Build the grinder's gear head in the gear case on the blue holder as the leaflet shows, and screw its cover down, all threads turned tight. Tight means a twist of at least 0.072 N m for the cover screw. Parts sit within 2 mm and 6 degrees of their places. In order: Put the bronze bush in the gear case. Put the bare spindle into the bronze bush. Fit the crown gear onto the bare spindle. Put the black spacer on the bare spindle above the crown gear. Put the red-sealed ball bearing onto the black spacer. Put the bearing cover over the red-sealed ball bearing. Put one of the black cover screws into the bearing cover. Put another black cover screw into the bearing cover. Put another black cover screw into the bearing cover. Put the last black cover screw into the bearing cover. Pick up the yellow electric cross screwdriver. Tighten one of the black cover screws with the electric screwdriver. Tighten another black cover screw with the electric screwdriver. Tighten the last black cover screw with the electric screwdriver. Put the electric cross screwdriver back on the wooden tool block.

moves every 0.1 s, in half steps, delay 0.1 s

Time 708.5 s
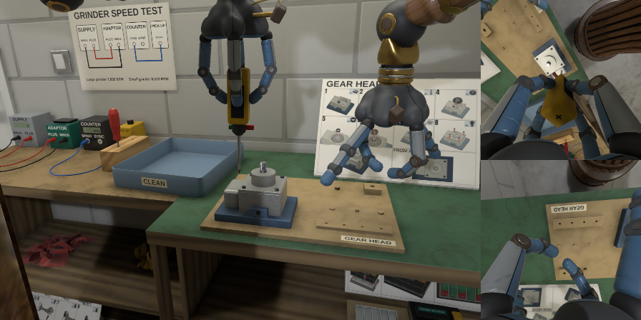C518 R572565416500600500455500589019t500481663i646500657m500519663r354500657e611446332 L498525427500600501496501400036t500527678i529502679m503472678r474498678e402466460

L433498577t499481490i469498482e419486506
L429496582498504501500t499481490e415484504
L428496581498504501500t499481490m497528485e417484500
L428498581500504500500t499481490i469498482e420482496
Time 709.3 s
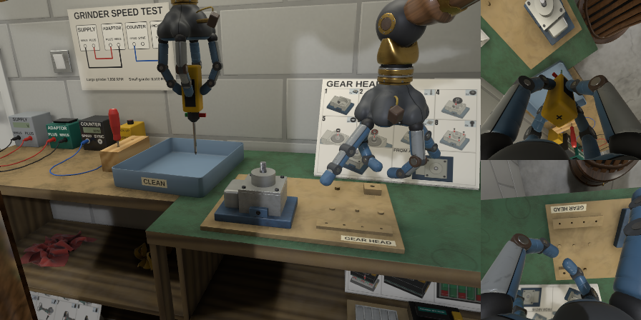C518 R572565416500600500455500589019t500481663i646500657m500519663r354500657e611446332 L469525462500600500490500400036t500527678i528501679m501472678r473499678e366460459

L429498582500504500500e445484487
L429498582502504499500e449482487
L429498580503504501500e458482489
L429496580501504502500e463484490
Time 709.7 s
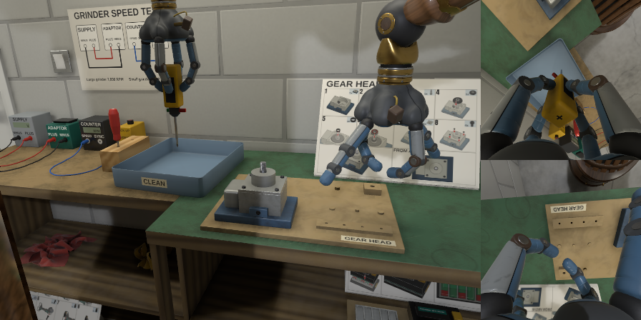C518 R572565416500600500455500589019t500481663i646500657m500519663r354500657e611446332 L453525481500600500487500401036t500527678i528500679m501472678r473500678e353456456

L432496580500504500500e469484491
L431496581503504501500e475482494
L431496581503504501500e481484496
L431496581e483486496
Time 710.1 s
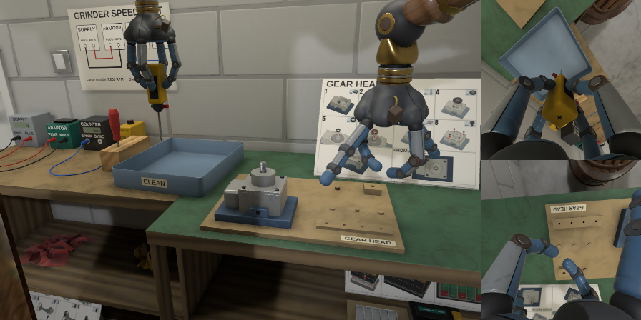C518 R572565417500600500455500589019t500481663i646500657m500519663r354500657e611446332 L438525499500600500484500401036t500527678i528500679m501472678r473500678e345452453

L431496581502504499500e490486499
L431496581e494484501
L431498578501504502500e503486505
L431498578501504502500e510490508
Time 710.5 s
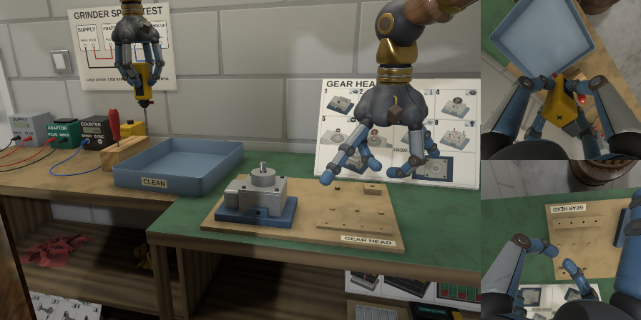C518 R572565417500600500455500589019t500481663i646500657m500519663r354500657e611446332 L422525518500600499481499402036t500527678i528500679m500472678r473500678e341449452

L432496580503504501500e515488512
L434496579503504501500e517486513
L439496571e520486513
L452498556503502501500
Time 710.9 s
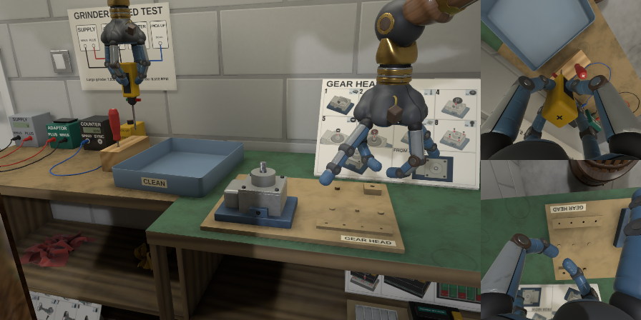C518 R572565417500600500455500589019t500481663i646500657m500519663r354500657e611446332 L407526536500600499478499403036t500527678i528500679m500472678r473500678e342446454

L468504536
L486516516
L497522502
L502514496
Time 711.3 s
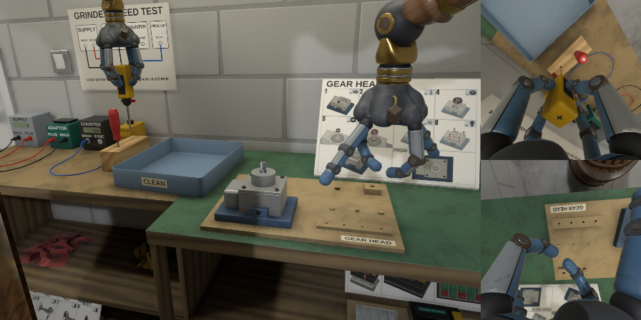C518 R572565417500600500455500589019t500481663i646500657m500519663r354500657e611446332 L401529543500600499477500403036t500527678i528500679m500472678r473500678e345446455

hold
hold
hold
hold
hold
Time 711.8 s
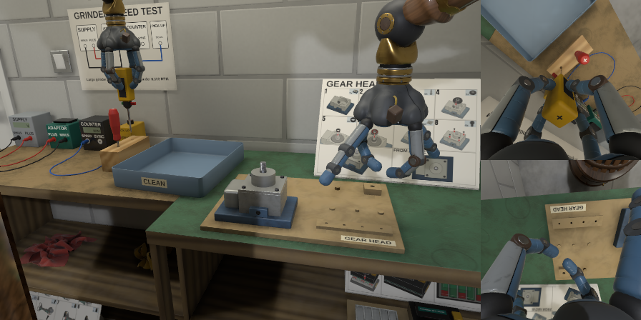C518 R572565417500600500455500589019t500481663i646500657m500519663r354500657e611446332 L401530543500600500477500403036t500527678i528500679m500472678r473500678e345448455

L502494496
hold
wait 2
L501506497500502500500
L501518497
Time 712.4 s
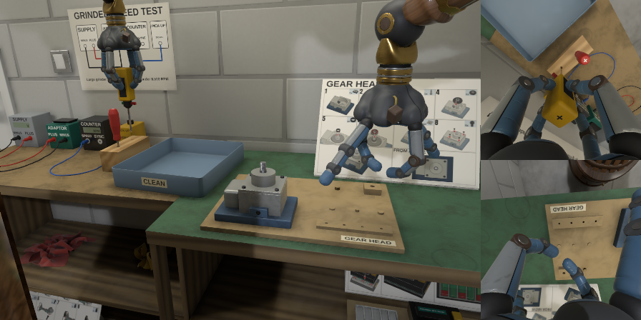C518 R572565417500600500455500589019t500481663i646500657m500519663r354500657e611446332 L402530543500600500477500403036t500527678i528500679m500472678r473500678e345448455

L501524497
L501524497
L500524496e514508503
L500524496t499482491i470497482m498528484r529502484
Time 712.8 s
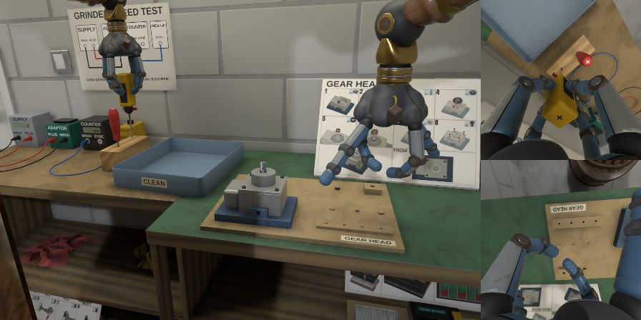C518 R572565417500600500455500589019t500481663i646500657m500519663r354500657e611446332 L402536543500600500476500403036t500527678i528500679m500472678r473500678e346451455

L499532498t499482491
L501544497t499482490r528502484
L501548497
L499544498
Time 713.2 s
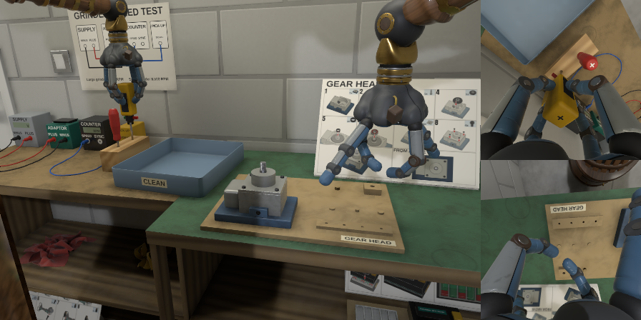C518 R572565416500600500455500589019t500481663i646500657m500519663r354500657e611446332 L402544543500600500476500403036t500527678i527499678m499472678r472501679e348454454

L500530496
L500518496t499482490i470499482r529500483e515506505
L501506497
Lt499482490i471500482m501528483
